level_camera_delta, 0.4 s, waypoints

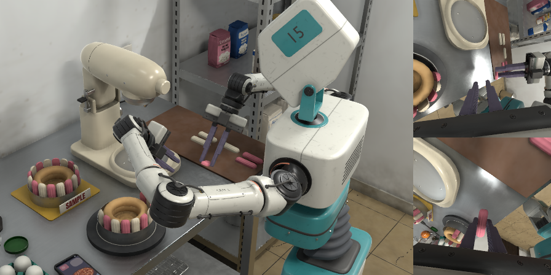R 40 1095 1588, -36 82 -45, 92 22 -32, 24. L -65 1029 1469, 42 75 51, 48 -66 58, 20. Camera 1204, 2 54 84, 100 -3 0

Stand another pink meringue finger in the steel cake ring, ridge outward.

R438483433465532494499 L502499502501500499500
